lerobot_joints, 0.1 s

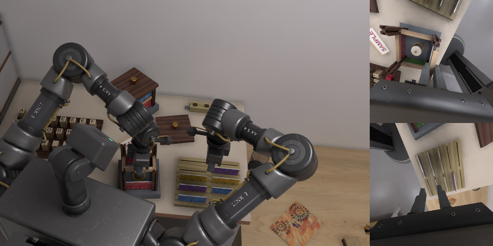R joints 133 36 -116 122 -73 29 -110, 440 -250 201, 0 0 -100, 97 24 0, 28. L joints 123 -6 -98 114 -68 29 147, 353 -28 160, -3 6 -100, -90 -43 0, 11. Torso joints 720. Base. Camera -323 -337 1266, 63 16 -76, 35 -93 10
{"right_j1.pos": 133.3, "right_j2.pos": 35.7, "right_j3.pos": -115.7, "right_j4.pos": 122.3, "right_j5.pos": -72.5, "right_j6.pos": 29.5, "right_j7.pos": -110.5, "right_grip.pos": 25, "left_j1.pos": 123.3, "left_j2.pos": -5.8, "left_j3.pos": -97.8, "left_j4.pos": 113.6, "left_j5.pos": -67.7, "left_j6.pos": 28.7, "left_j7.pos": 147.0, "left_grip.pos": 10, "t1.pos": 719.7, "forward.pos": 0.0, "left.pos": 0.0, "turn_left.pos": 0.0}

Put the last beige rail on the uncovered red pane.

{"right_j1.pos": 133.3, "right_j2.pos": 35.7, "right_j3.pos": -115.7, "right_j4.pos": 122.3, "right_j5.pos": -72.5, "right_j6.pos": 29.5, "right_j7.pos": -110.5, "right_grip.pos": 25, "left_j1.pos": 122.9, "left_j2.pos": -6.0, "left_j3.pos": -98.0, "left_j4.pos": 113.7, "left_j5.pos": -67.7, "left_j6.pos": 28.2, "left_j7.pos": 147.2, "left_grip.pos": 0, "t1.pos": 719.6, "forward.pos": 0.0, "left.pos": 0.0, "turn_left.pos": 0.0}
